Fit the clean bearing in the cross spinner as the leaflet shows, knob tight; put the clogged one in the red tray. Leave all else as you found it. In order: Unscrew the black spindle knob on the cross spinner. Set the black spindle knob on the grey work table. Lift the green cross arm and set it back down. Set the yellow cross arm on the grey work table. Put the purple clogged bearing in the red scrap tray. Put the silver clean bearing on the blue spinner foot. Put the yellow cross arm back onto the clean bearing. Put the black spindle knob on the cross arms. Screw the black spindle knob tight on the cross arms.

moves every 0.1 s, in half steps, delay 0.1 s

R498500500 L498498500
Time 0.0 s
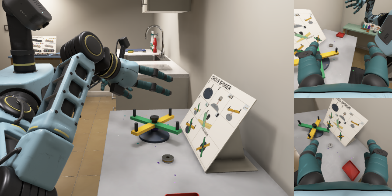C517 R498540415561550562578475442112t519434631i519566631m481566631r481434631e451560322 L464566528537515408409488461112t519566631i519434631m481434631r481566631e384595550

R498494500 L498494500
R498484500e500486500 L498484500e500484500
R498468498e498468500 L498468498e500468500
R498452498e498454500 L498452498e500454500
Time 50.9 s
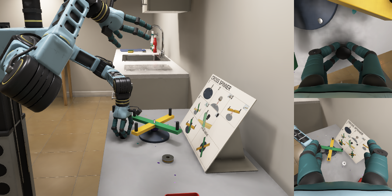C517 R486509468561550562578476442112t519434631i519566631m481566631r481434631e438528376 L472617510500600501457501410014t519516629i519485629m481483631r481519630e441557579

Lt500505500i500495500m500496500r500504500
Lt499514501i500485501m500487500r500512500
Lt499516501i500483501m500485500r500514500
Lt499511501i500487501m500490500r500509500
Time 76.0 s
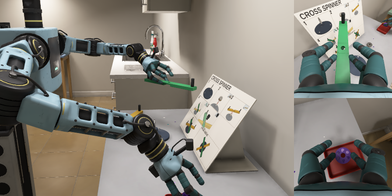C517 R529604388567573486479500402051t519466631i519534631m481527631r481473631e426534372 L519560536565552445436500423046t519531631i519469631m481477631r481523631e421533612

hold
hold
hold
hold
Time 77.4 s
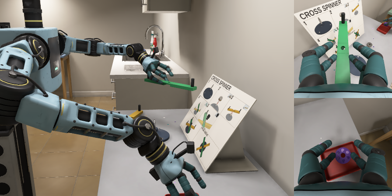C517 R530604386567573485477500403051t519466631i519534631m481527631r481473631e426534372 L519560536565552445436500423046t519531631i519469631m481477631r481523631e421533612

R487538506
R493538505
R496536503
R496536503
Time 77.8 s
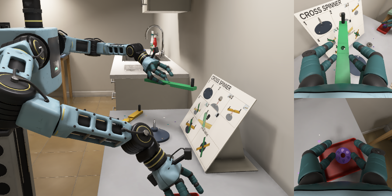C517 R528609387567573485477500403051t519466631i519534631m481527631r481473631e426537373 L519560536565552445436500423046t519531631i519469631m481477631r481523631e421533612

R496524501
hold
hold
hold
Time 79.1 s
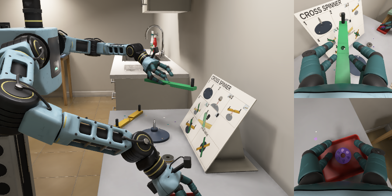C517 R528615387567573485477500403051t519466631i519534631m481536631r481464631e426540374 L519560536565552445436500423046t519531631i519469631m481477631r481523631e421533612

hold
R496474503t500497500i500503500m500502500r500498500
R497454507
R494440527498498500500i500503500
R493444556498492498500
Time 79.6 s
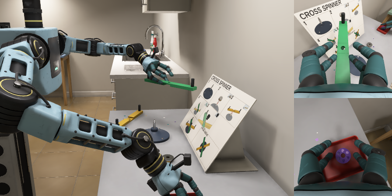C517 R528612387567573485477500403055t519464631i519535631m481536631r481464631e426538373 L519560536565552445436500423046t519531631i519469631m481477631r481523631e421533612

R489462589500484498500
R487480614499476496500
R485494626499470494500e512524510
R484498633501468494500
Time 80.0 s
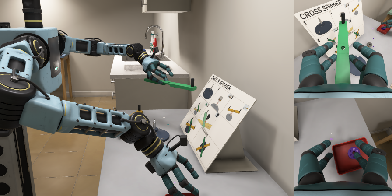C517 R527605400569572489485500401057t519463631i519537631m481537631r481464631e426537373 L519560536565552445436500423046t519531631i519469631m481477631r481523631e421533612

R484500633501468494500
R482502635501468494500
R484500635501468494500
R484500633501468494500
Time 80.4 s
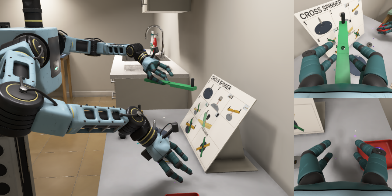C517 R525605423572569502503499400057t519463631i519537631m481537631r481464631e429543375 L519560536565552445436500423046t519531631i519469631m481477631r481523631e421533612

R484500633503468493500e526550534
R484502631503468493500e529548538
R485500628503468493500
R485500618503470493500
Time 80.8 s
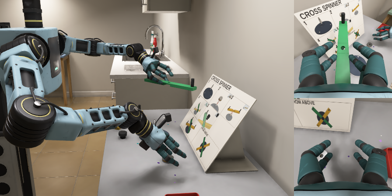C517 R523605446573567516521500402057t519463631i519537631m481537631r481464631e433552381 L519560537565552445436500423046t519531631i519469631m481477631r481523631e421533612

R490498583
R493500544502490498500
hold
hold
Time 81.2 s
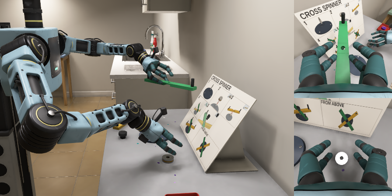C517 R521605462572565525534500406057t519463631i519537631m481537631r481464631e436558387 L519560537565552445436500423046t519531631i519469631m481477631r481523631e421533612

R498498498
hold
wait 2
R498498498
hold
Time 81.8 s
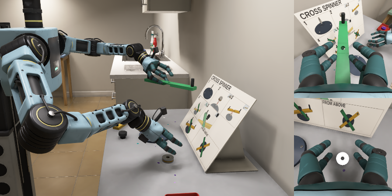C517 R521605462572565526534500406057t519463631i519537631m481537631r481464631e436558387 L519560537565552445436500423046t519531631i519469631m481477631r481523631e421533612

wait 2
R496522499
R494546499
R492558499
R494554501
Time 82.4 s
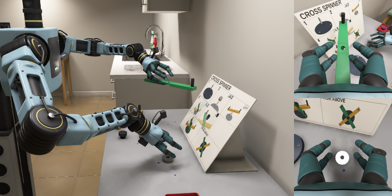C517 R521610462572565526534500406057t519463631i519537631m481537631r481464631e435559387 L519560537565552445436500423046t519531631i519469631m481477631r481523631e421533612

R496536499
hold
R496504501
hold
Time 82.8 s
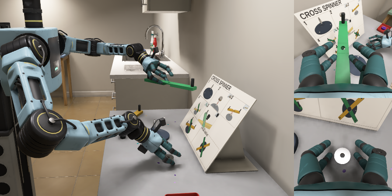C517 R520616462572565526534500406057t519463631i519537631m481537631r481464631e434562389 L519560537565552445436500423046t519531631i519469631m481477631r481523631e421533612

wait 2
Rm500488500r500511500
Rm500487499r500513499
Rm500486498r500514498
Rm500487498r500513498
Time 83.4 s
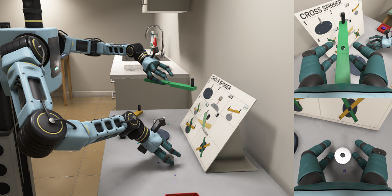C517 R520616462572565526534500406057t519463631i519537631m481530632r481470631e434562389 L519560537565552445436500423046t519531631i519469631m481477631r481523631e421533612

Rm500486497r500515497
Rm500485497
Rm500486496r500514496
hold
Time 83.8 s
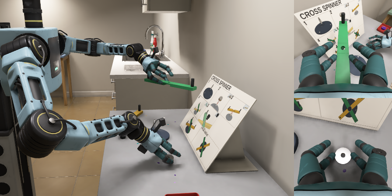C517 R520616462572565526534500406057t519463631i519537631m481527631r481473631e434562389 L519560537565552445436500423046t519531631i519469631m481477631r481523631e421533612

hold
R498476502e509486494
R495454509500498500500
R490434534500494500500
R484430562500488500500
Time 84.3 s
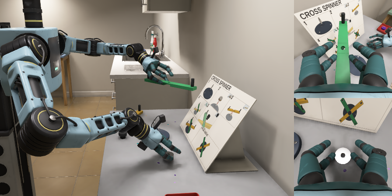C517 R520613462572565526534500406057t519463631i519537631m481527631r481472631e435561388 L519560537565552445436500423046t519531631i519469631m481477631r481523631e421533612

R480430587500480500500
R477436601500476500500
R474438608500472500500e544508543
R472440610500472500500e549508549
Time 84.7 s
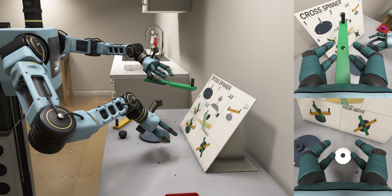C517 R517600477568565534545500410057t519463631i519537631m481527631r481472631e440561392 L519560537565552445436500423046t519531631i519469631m481477631r481523631e421533612

R472442610500472500500e550506554
R472448612500472500500e549508561
R473468616502472500500e544512568
R473490614502472500500e537516573
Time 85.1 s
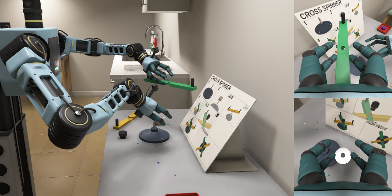C517 R512591497562565544558499419057t519463631i519537631m481527631r481472631e448562401 L519560537565552445436500423046t519531631i519469631m481477631r481523631e421533612

R475512602502474500500e525518567
R477524581500478500500e515516554
R486522549e508510535
R491514522e503504516
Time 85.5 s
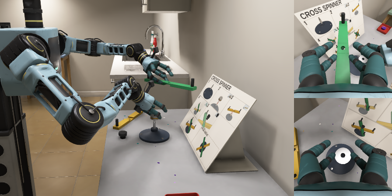C517 R509593514555565552569500428057t519463631i519537631m481527631r481472631e453565412 L519560537565552445436500423046t519531631i519469631m481477631r481523631e421533613

hold
hold
hold
hold
hold
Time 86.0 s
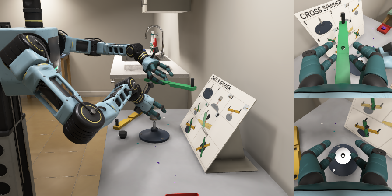C517 R508594515554565553570500429057t519463631i519537631m481527631r481472631e453566414 L519560537565552445436500423046t519531631i519469631m481477631r481523631e421533613

R498500500
R500502500
R500508500
R500512500
R498514498
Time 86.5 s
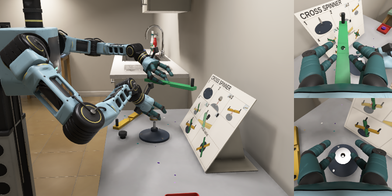C517 R508595516554565553570500429057t519463631i519537631m481527631r481472631e453566414 L519560537565552445436500423046t519531631i519469631m481477631r481523631e421533613

R498512498
hold
hold
R498500498
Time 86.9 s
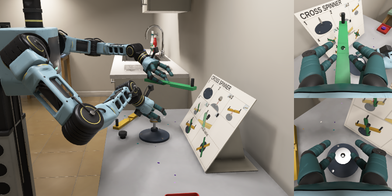C517 R509597516554565553570500429057t519463631i519537631m481527631r481472631e452567414 L519560537565552445436500423046t519531631i519469631m481477631r481523631e421533613

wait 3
R498500498
hold
R496504499
R496510499
R498518498
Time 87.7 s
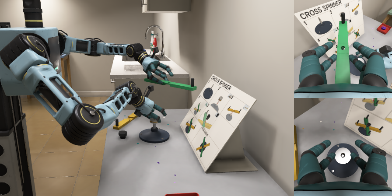C517 R508598516554565553570500429057t519463631i519537631m481527631r481472631e452567414 L519560537565552445436500423046t519531631i519469631m481477631r481523631e421533613

R498526498
R498530498
R498530498
R498524498
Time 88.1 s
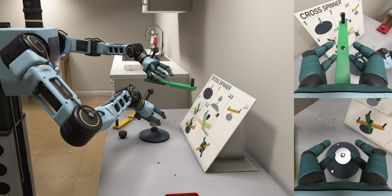C517 R508602516554565553570500429057t519463631i519537631m481527631r481472631e451568415 L519560537565552445436500423046t519531631i519469631m481477631r481523631e421533613

R498516498
hold
hold
hold
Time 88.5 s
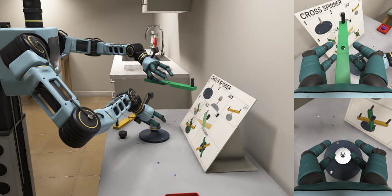C517 R508606516554565553570500429057t519463631i519537631m481527631r481472631e450570415 L519560537565552445436500423046t519531631i519469631m481477631r481523631e421533613

Rm500509500r500491500
Rm500513500r500487500
Rm500514500r500486500
R500500498m500512500r500489500
Rm500503500r500498500
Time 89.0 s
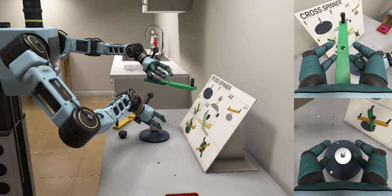C517 R508606516554565553570500429057t519463631i519537631m481536631r481463631e450570415 L519560537565552445436500423046t519531631i519469631m481477631r481523631e421533613

Rm500498500r500502500
Rr500504500
Rm500497500
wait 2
R496476499
